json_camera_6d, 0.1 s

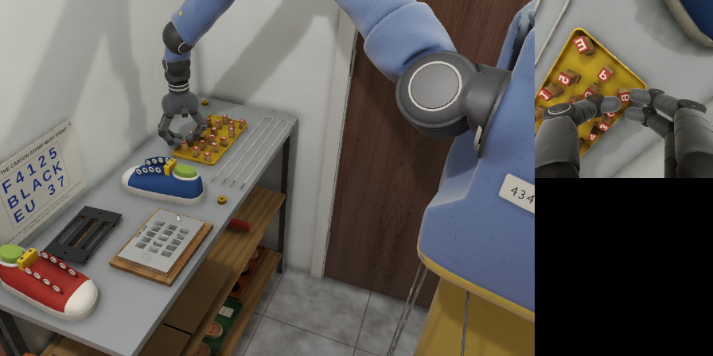R -265 -117 1488, -3 80 60, -96 13 -23, 8, tips 0 -16 158, 15 17 160, -15 12 158. Base. Camera 1670, 2 -80 -60
{"arm": {"position": [-0.265, -0.117, 1.488], "rotation": [0.261, 0.582, -0.770, -0.965, 0.134, -0.226], "gripper": 0.008, "thumb": [0.000, -0.016, 0.158], "index": [0.015, 0.017, 0.160], "middle": [-0.015, 0.012, 0.158]}, "base": [0.000, 0.000, 0.000]}

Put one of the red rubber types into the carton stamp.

{"arm": {"position": [-0.263, -0.142, 1.465], "rotation": [0.282, 0.581, -0.764, -0.959, 0.149, -0.241], "gripper": 0.000, "thumb": [0.000, -0.013, 0.156], "index": [0.015, 0.012, 0.158], "middle": [-0.015, 0.011, 0.158]}, "base": [0.000, 0.000, 0.000]}
